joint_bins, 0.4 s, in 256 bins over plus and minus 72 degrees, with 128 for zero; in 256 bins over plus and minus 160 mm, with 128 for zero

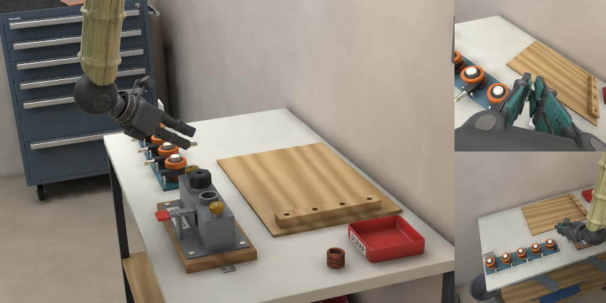R joints 122 2 9 133 -4 63 -17, 657 -118 134, 78 20 -59, 30 -95 7, 10. Torso joints 811. Camera 312 -1546 686, 28 88 -38, 95 -32 -6

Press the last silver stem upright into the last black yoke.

111 120 145 137 161 175 136 0 128
